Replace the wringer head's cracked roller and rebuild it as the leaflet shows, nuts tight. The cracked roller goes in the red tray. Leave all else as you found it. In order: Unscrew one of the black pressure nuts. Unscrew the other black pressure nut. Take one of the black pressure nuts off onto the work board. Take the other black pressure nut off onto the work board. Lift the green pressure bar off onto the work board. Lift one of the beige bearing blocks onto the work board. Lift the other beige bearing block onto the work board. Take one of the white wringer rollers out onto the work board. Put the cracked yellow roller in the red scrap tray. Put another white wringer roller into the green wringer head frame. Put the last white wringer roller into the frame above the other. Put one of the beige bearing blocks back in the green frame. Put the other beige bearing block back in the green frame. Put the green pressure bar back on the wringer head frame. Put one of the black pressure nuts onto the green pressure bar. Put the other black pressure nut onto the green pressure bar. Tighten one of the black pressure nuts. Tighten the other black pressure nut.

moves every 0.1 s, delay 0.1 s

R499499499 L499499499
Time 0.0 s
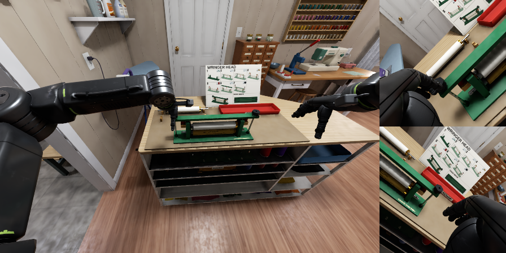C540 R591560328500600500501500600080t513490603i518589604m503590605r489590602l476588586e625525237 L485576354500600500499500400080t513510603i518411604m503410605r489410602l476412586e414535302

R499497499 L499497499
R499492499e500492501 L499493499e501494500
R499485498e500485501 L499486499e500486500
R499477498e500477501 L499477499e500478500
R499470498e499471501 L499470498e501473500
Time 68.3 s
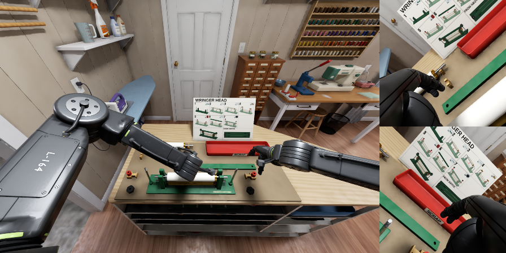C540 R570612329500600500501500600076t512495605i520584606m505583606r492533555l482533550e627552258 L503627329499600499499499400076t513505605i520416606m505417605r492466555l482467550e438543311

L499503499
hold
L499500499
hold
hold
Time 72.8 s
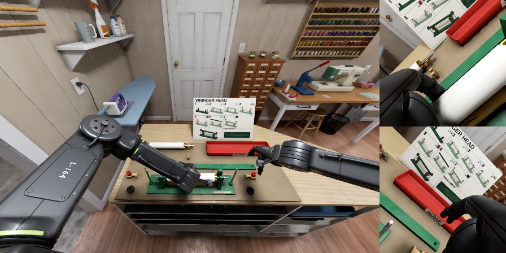C540 R570613329500600500501500600076t512495605i520584606m505583606r492533555l482533550e627552258 L503644330500600500499500400032t513484604i520440605m505440605r492467549l482467544e440558312

L499477499e498482501
L499463499
L498455499
L494444503r499499499l500499499
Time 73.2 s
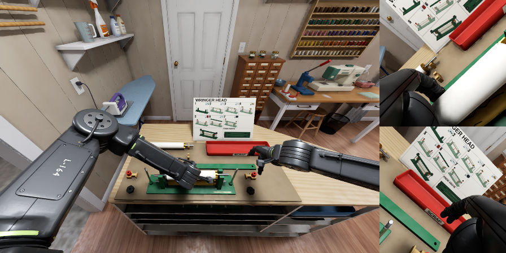C540 R570612329500600500501500600076t512495605i520584606m505583606r492533555l482533550e627552257 L503637329500600500499500400032t513484604i520440605m505439605r492466548l482466544e439553311

L488442510e480462493
L476457523e473470491
L464479536e468484490
L455498545e466498490
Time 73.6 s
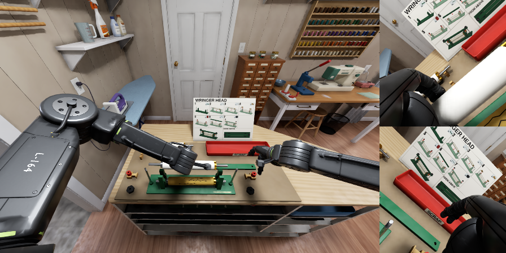C540 R570613329500600500501500600076t512495605i520584606m505583606r492533555l482533550e627552258 L499622334500600500499500400032t513484604i519440605m505440605r491465547l482465543e433543310

R497499499 L451507549e468503490
R489499499 L451511549t500476494r500499500e473506491
R477500499 L451512548e473514491
R460501499 L451514548e475522492
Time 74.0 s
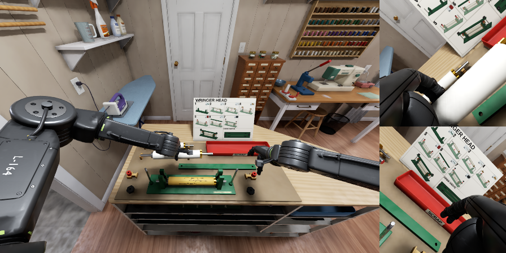C540 R569612329500600500501500600076t512495605i520584606m505583606r492533555l482533550e627552258 L484625350500600499499499400032t512484604i519440605m505440605r491464547l482465543e422542306

R445501499 L452517547e481523494
R435501499 L455527543e490523497
R431501500 L462537537
R431502499e451492564 L474545525e502540501
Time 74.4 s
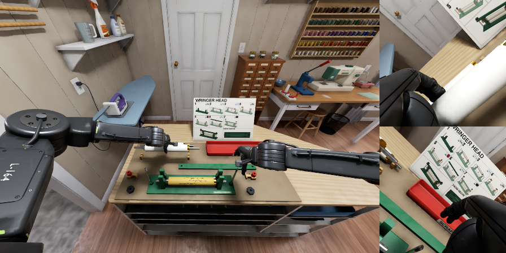C540 R552613329500600500501500600076t512495605i520584606m505583606r492533555l482533550e621551272 L469632365500600499498499400032t511484604i519440605m505440605r491464547l482465543e415549304

R431502498500500501500e441482562 L485547514e507543502
R431501498e432471558 L493541504e507537501
R431502498e425466551 L498531500e509526501
R432505498e419466543 L500517498e507515501
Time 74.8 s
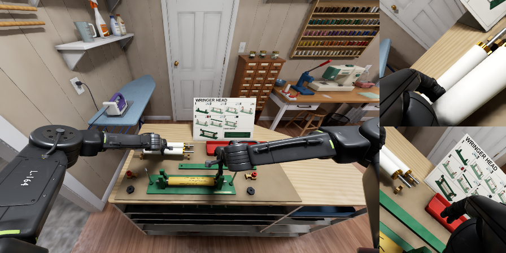C540 R529614329500600500502500600076t512495605i520584606m505583606r492533555l482533550e603546293 L464647371500600499499499400032t511484605i519440605m505440605r491464547l482465543e416561304

R435511498e420477534 Le505507501
R445525499e430499527 Lt503476493
R456539499e445521520
R473548498e463535514
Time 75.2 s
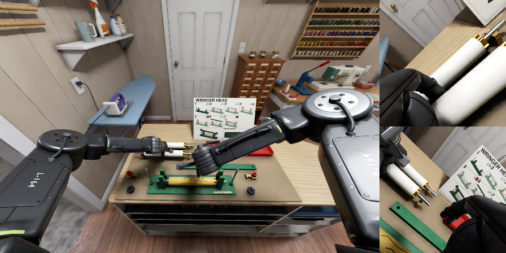C540 R511618329500600500502500600076t512495605i520584606m505583606r492533555l482533550e578538306 L464651371500600499499499400032t511484604i519440605m505440605r491464547l482465543e418564304

R486550498e478539509
R496542498e488533505
R500532498e493523503
R502518498e497515501
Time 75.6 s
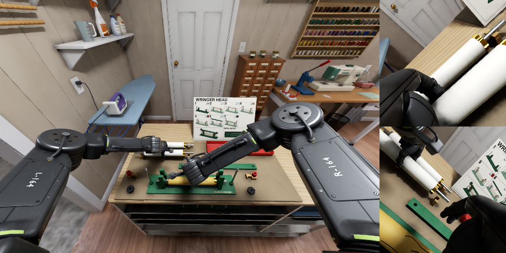C540 R503632329500600500502500600076t512495605i520584606m505583606r492533555l482533550e567548309 L464650371500600500499500400032t512484604i519440605m505440605r491464547l482465543e417564304

R501508498e499508501
Re501504499
hold
hold
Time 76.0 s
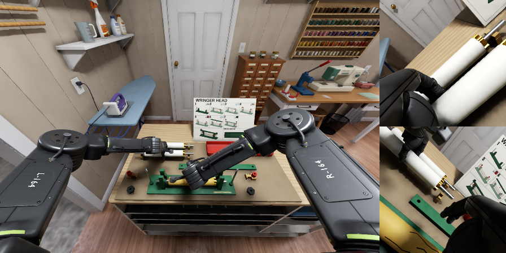C540 R503638329500600500501500600076t512495605i520584606m505583606r492533555l482533550e566552310 L464651371500600500499500400032t512484604i519440605m505440605r491464547l482465543e418564304

hold
hold
R502499498 L501497498
R503499498 L502497498
hold
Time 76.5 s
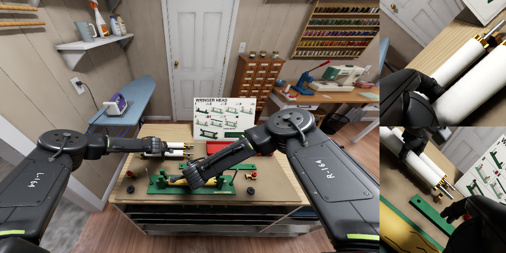C540 R503638329500600500501500600076t512495605i520584606m505583606r492533555l482533550e566552310 L464651371500600500499500400032t512484604i519440605m505440605r491464547l482465543e418564304

hold
hold
hold
R501506498t500504500i500496500m500496500 L501504499
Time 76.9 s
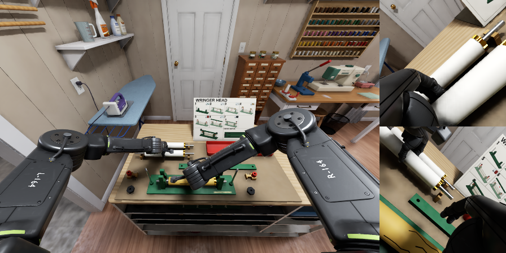C540 R504638329500600500501500600076t512495605i520584606m505583606r492533555l482533550e567552310 L464651371500600500499500400032t512484604i519440605m505440605r491464547l482465543e418564304

R501514498 L501510500
R502523498t500503500m500496500 L501514499
R501528499t500503500i500497500m500496500 L501511499
R501527499t500503500m500496500e501531497
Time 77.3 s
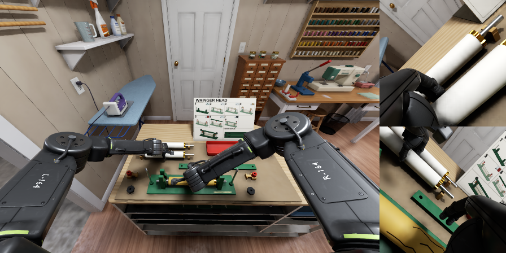C540 R504643329500600500501500600068t512499605i520580606m505579606r492533555l482533550e566555310 L464655371500600500499500400032t512484604i519440605m505440605r491464547l482465543e419567304

R501523498t500503500i500497500m500495500 L500501498
R501518498t500503500i500497500m500495500
R501514498t500503500m500495500
R501510498i500497500m500495500
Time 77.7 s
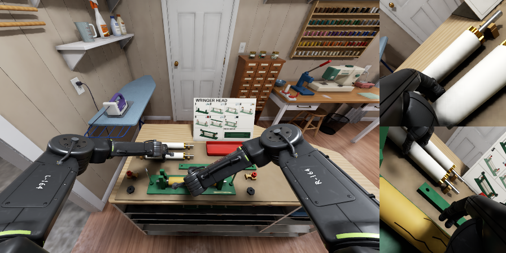C540 R504651329500600500501500600059t512503605i520576606m505573606r492533555l482533550e566564309 L464657371500600500499500400032t512484604i519440605m505440605r491464547l482465543e420569304

R501507499t500503500m500495500
R501504499i500497500m500495500
Rt500503500m500495500
Rt500503500i500497500m500494500
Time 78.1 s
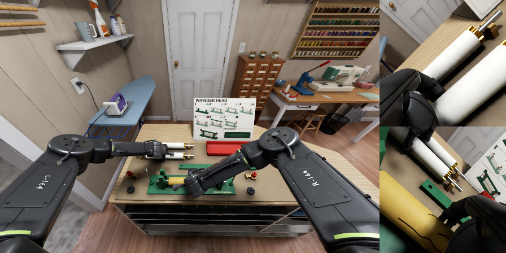C540 R504654329500600500501500600052t512505605i520573606m505567606r492533555l482533550e566566309 L464657371500600500499500400032t512484604i519440605m505440605r491464547l482465543e420569304

Rt500503500i500497500m501494500
Rt500503500i500497500m501494500
Rt500503499i500497499m500499499
Rt500504500i500496500
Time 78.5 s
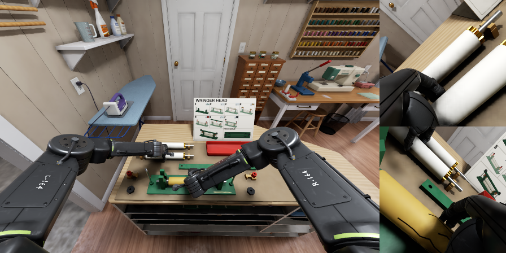C540 R504654329500600500501500600044t513509605i520569606m506562606r492533555l482533550e566567309 L464657371500600500499500400032t512484604i519440605m505440605r491464547l482465543e420569304

Rt500505500i500495500
Rt500505500i500495500
Rt500505500i500494500
Rt500500499i500494500
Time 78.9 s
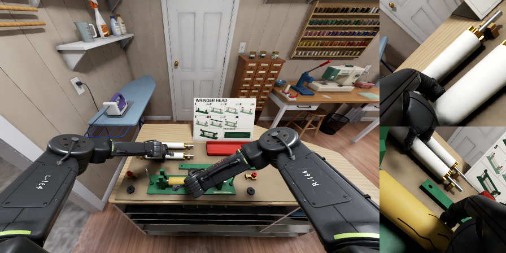C540 R504654329500600500501500600037t513514605i520563605m505563605r492533555l482533550e566567309 L464657371500600500499500400032t512484604i519440605m505440605r491464547l482465543e420569304

Rt500504499i500498499m500497499
Rt501514497i499494498m500493498r500501498l501500499
Rt502523495i499490498m500489497r500500497l501500498
Rt502524494i499489498m500489497
Rt502524494i499488497m500488496r500500498l500500498
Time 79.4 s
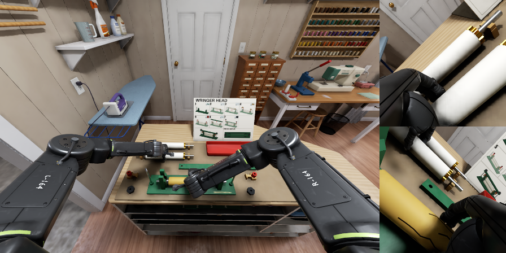C540 R504654329500600500501500600033t513516604i520562605m505562605r492534554l482533549e566567309 L464657371500600500499500400032t512484604i519440605m505440605r491464547l482465543e420569304

Ri498487497r500500498l500500498
Rm499488496r500500498
R500497499r500500498l500500498
hold
Ri499488497r500500498l500501498
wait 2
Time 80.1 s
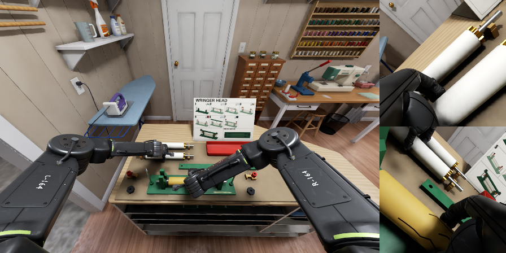C540 R504654329500600500501500600033t512516604i520561605m505561605r492533549l482534544e566567309 L464657371500600500499500400032t512484604i519440605m505440605r491464547l482465543e420569304

R500487499r499501499l500501499 L501498499t500488498i500506499m500507498
R500476499 Lt500499500i500501500m500501500
R500463499e506473503 Lt500501500i500499500m500499500
R501454499 Lt500501500i500498500m500498500
R501450498r500501499l500500499 Lt500501500i500497500m500498500
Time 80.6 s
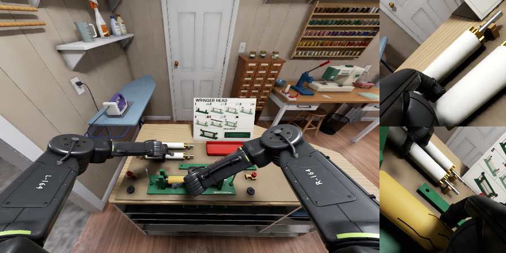C540 R504650329500600500501500600033t512516604i520561605m505561605r491534548l482535543e567563309 L464657371500600500499500400034t512486605i520439606m505439606r491464547l482465543e420569304

R501447499e508463499 L500499498t500502500i500497500m500497500
R501444499e502452498 Lt501507500i500492500m500492500r500500501l500501503
R502439500e503446495 L500498498t501511500i500488500m500487500r500502505
R508438504e511448491 L500490498t501514500i500484500m500484500r500501504l500502505
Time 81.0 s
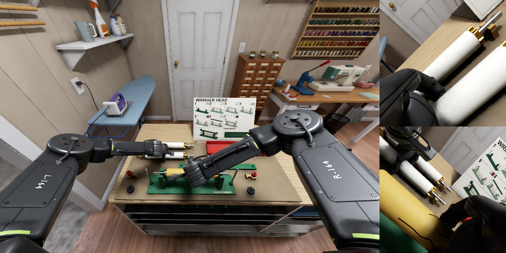C540 R504632329500600500501500600033t513516604i520561605m505561605r491535547l482535543e570551309 L464656371500600500499500400043t512490605i520434606m505434606r491464548l482465543e419568304

R517442510e523458487 L500480498t500512500i500487500m500487500l500500503
R532459521e535472484 L500463499m501492499r500500502l500500502
R545478531e546491482 L501453503l501500501
R555493538e548504481 L502454518r500500502
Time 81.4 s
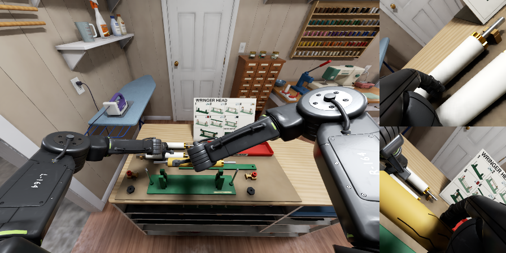C540 R509615332500600500501500600033t513516604i520561605m505561605r491535547l482535543e576536306 L464652371500600500499500400076t512505605i520417606m505417606r491465552l481466548e418565304

R559500540e544508481 L502466535t500499500r500500502l500500501
R559503541e539506481 L503481547l500500501
R559503540e532504482 L502493549
R558503540e527507484 L502504537501500500500r500501501
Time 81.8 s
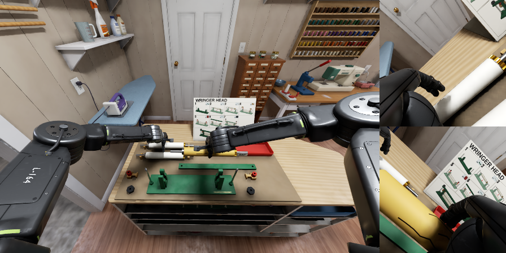C540 R526614345500600499501501600033t513516604i520561605m505561605r491535547l482535543e591537300 L464639380500600499499499400076t512505605i520416606m506416605r492466554l482467549e420559306

R558502540e525511485 L501511523
R557502539e524517486 L500511510
R557502539e519519489
R558502539
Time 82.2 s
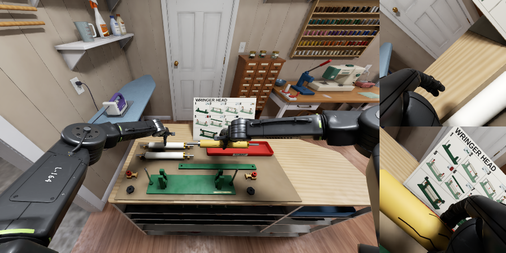C540 R545616359499600499501501600033t513516604i520561605m505561605r491535547l482535543e600540294 L465642390500600499499499400076t512505605i520416606m506416605r492466555l482467549e430563308

R558503540
R557505539
R554511538
R549523534
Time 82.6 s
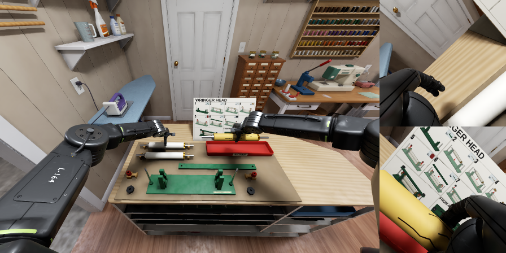C540 R564618373499600499501501600033t513516604i520561605m505561605r491535547l482535543e604545291 L465642391500600500499500400076t512505605i520416606m506416605r492466555l482467549e430564309

R541536529
R529547521e480534516
R517552513e477534516
R507546505e480530512
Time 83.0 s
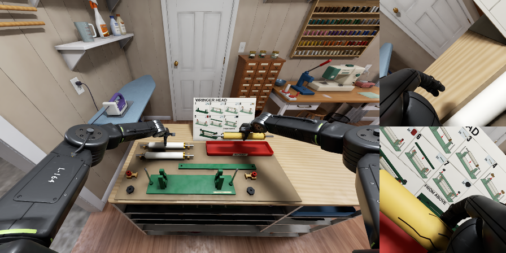C540 R579629383499600499501501600033t513516604i520561605m505561605r491535547l482535542e601554294 L465642391500600500499500400076t512505605i520416606m506416605r492466555l482467549e430564309

R500535500
R497520498
hold
hold
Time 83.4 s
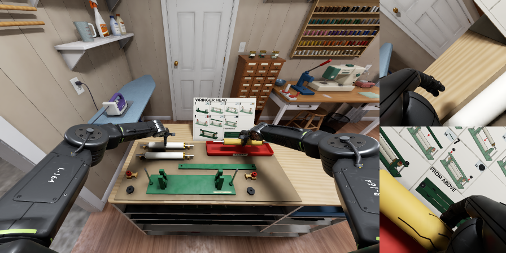C540 R582642385499600500501500600033t513516604i520561605m505561605r491535547l482535543e596562297 L465642391500600500499500400076t512505605i520416606m506416605r492466555l482467549e430564308

hold
hold
hold
Rt501524493r500501500
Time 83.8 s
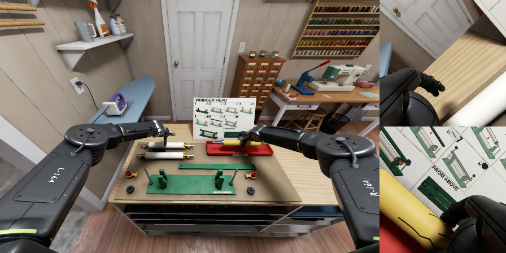C540 R582644385499600500501500600033t513516604i520561605m505561605r491535547l482535543e596563297 L465642391500600500499500400076t512505605i520416606m506416605r492466555l482467549e430564308

hold
R497496497 L498499497
L497499497
R497496497
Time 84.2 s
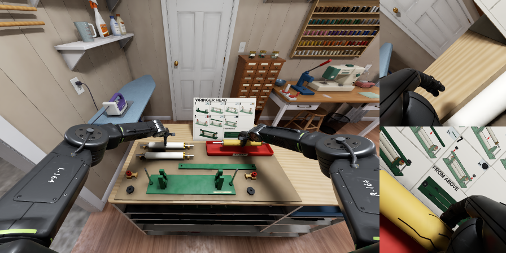C540 R581644385499600500501500600033t512516604i520561605m505561605r492536547l482535542e596563297 L465642391500600500499500400076t512505605i520416606m506416605r492466555l482467549e430564308

hold
hold
hold
R494508497 L499505497t500496500i500503500m500505500l500501501
R490519496 L499512496i500504500
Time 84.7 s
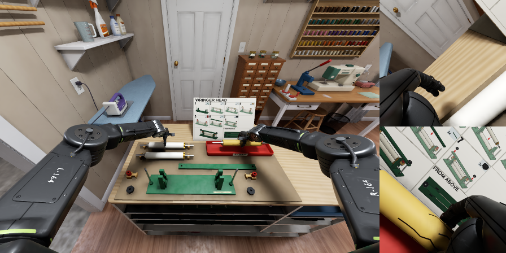C540 R581644385499600500501500600033t512516604i520561605m505561605r492536547l482535542e596562297 L464643391500600500499500400075t512504605i520417606m506416605r492466555l482467549e430564308

R490528496 L498520496t500496499m500505500
R493527497 L498524496t500497499i500503499m500505500
R497521498 L498524496t500496500i500503500m500505500
R498514498 L499520496t500494500i500504500m500505500
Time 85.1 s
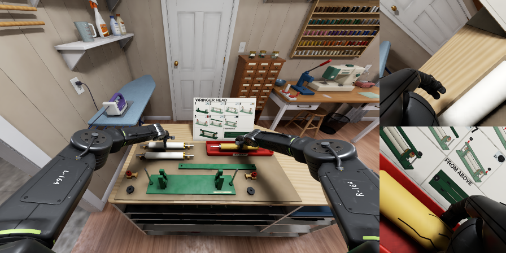C540 R579653384499600500501500600033t512516604i520561605m505561605r492536547l482535542e592568298 L464649390500600500499500400063t512499604i520422605m506423605r492466555l482468550e431568308

R499507497 L499515497t500494500i500505500m500505500
R499501497 L498512497t500495500m500505500
L499509497t500495500i500504500m500505500
L499506497t500495500i500505500m500505500
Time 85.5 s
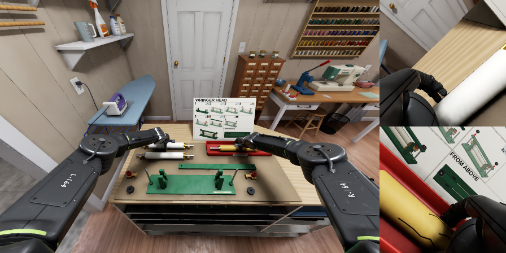C540 R579657385499600500501500600032t512516604i520561605m505561605r492536547l482535542e590572299 L464655390500600500499500400051t512492604i520427605m506430605r492466555l482468550e434573308

Lt500495500m500505500
L499501497t500496500i500505500m500505500
Lt500496500i500505500m500505500
Lt500496500i500505500m500502500
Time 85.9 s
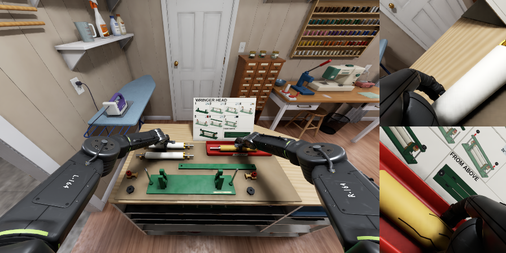C540 R579657385499600500501500600032t512516604i520561605m505561605r492536547l482535542e590572299 L464656390500600500499500400041t512487604i520432605m506435605r492466555l482468550e435574307

Lt500496500i500505500m500499500
Lt500496500i500505500
Li500502499m500504499
Lt501487498i499507499m499509498r500500498l501499498
Lt502479495i499511498m499512497
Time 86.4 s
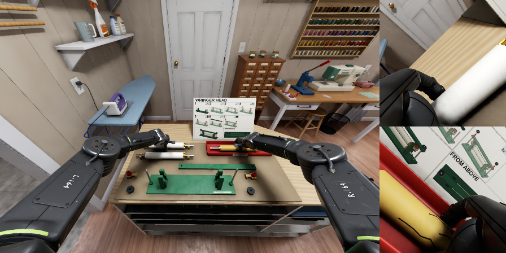C540 R579657385499600500501500600032t512516604i520561605m505561605r492536547l482535542e590572299 L464656390500600500499500400035t512484604i520436605m506436605r492466555l482468550e435574307

Lt502478494i499512498r500500497l501500498
Lt502477493i499514497m500513496l501500498
Lr500500498
Lr500500498l500500498
Lr500500498l500500498
hold
Lr500500498l500500498
hold
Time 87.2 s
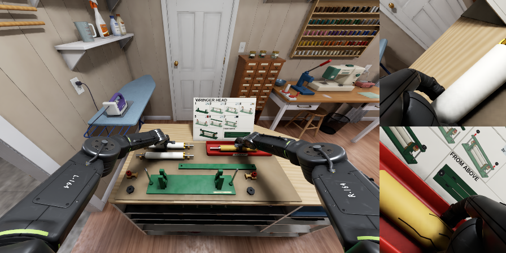C540 R579657385499600500501500600032t512516604i520561605m505561605r492536547l482535542e590572299 L464657390500600500499500400032t513482604i520437605m506437605r492467550l482467545e435574307

hold
L500497497r500499499l500499499
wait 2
R498499497t502518496i499491499m500491498 L500487497e499490502
Rt501506499i500497499m500497499 L499475497r500499499l500499499
Rt500499500i500501500m500501500 L499456498
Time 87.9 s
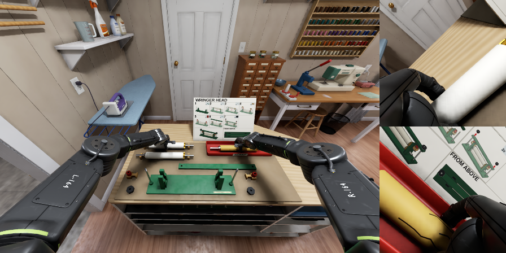C540 R579657385499600500501500600033t512516604i520561605m505562605r492536547l482535542e590572299 L464656390500600500499500400032t513482604i520437605m506437605r492466548l482466543e435574307

Rt500499500m500501500 L500442496
Rt500499500i500502500m500502500 L504432491e476453500
R499496497t500498500i500502500m500502500 L509432483t502477493r499499499
R499487497t500494500i500506500m500505500r500499501l500500501 L518441470
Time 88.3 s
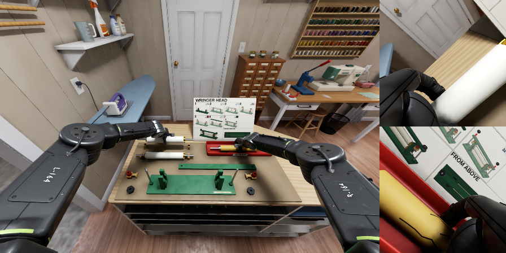C540 R579657385500600500501500600037t512514604i520564605m505564605r492536547l482535542e590572299 L465639389500600500499500400032t513482604i520438605m506437605r492465547l482465543e428563308

R500475497t501490500i500511500m500510500r500499504 L525454458
R500456496t501492500i500508500r500499503l500499503 L532467449e489474496
R501443493500500499500r500499506l501498505 L535477445e494481497
R502440480500500497500t500499500i500501500r500499504 L536483443e500485499
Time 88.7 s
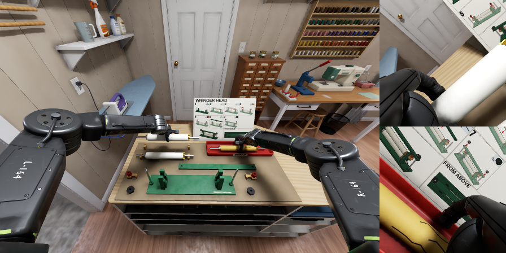C540 R579649385500600500501500600056t513505604i520573605m505573605r492535551l481534545e593568298 L473625376500600501499501400032t513482604i520438605m506438605r491464547l482465542e421550306

R504447465499500493500r500499504l500500503e537463476 L537486441e503487500
R507464448499500489500r500500502l500500501e540472469 L537486441e508489502
R509480436499500486500l500500501e539483466 L537486441e511491503
R510492430500500485500e534490464 L537487441e517492505
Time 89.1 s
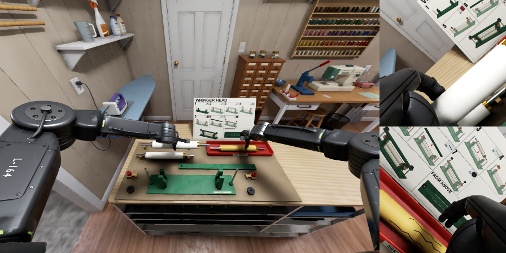C540 R581633374508600500501500600057t512504604i520574605m505574605r492534555l482533549e605555291 L485621358500600501499501400032t513482604i520438605m506438605r491464547l482465542e421545306

R509498428500500485500l500500501e532500463 L537487442e521493506
R509503429499500485500e528507463 L537488442e526492507
R509509431499500485500e523511467 L535492444e536484507
R507522445499500488500e513514480 L529506453e539487507
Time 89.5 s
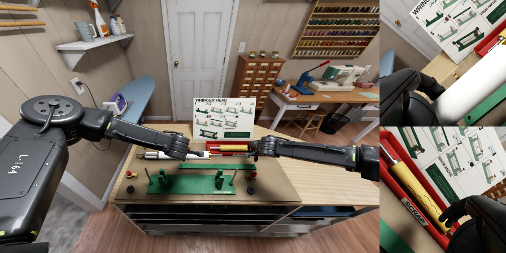C540 R584632351525597500501499600057t512504604i520574605m505574605r492534556l482533550e616553279 L496618340500600500499500400032t513482604i520438605m506438605r491464547l482465542e426542308

R505534461499500492500e503516494 L521520465e536499507
R502537478 L511527480e524512506
R500531490499500498500 L504525491e514517504
R498519496 L500515497e507512502
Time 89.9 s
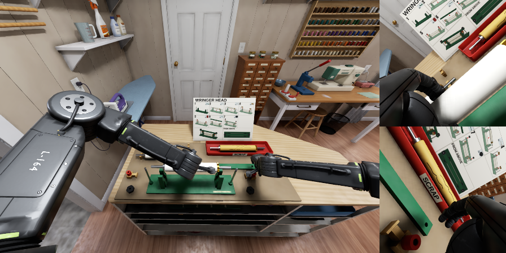C540 R586642340533594500501500600057t512504604i520574605m505574605r492534556l482533550e619558274 L503624330500600500499500400032t513482604i520438605m506438605r491464547l482465542e437541311

Le503506501
hold
hold
hold
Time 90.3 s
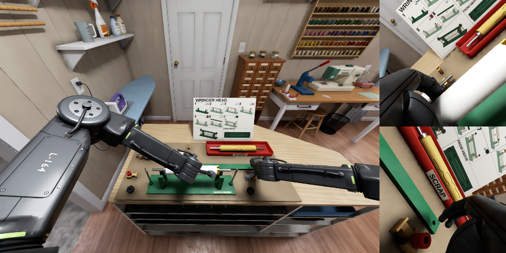C540 R586646339534594499501500600057t512504604i520574605m505574605r492534556l482533550e618560275 L504628329500600500499500400032t513482604i520438605m506438605r491464547l482465542e439544311

L499498499
hold
hold
R500499500
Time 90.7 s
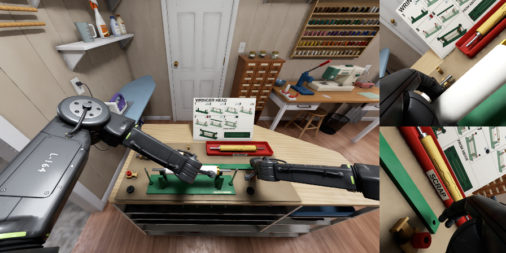C540 R586646339534594499501500600057t512504604i520574605m505574605r492534556l482533550e618560275 L504628329500600500499500400032t513482604i520438605m506438605r491464547l482465542e438544311

hold
hold
hold
hold
L498504499
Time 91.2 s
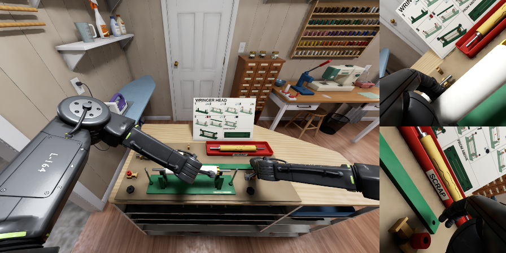C540 R587646339534594499501500600057t512504604i520574605m505574605r492534556l482533550e618560276 L504628329500600500499500400032t513482604i520438605m506438605r491464547l482465542e438544311

L498510499500499499500
L498517499
L498519499
L498522498e506518501
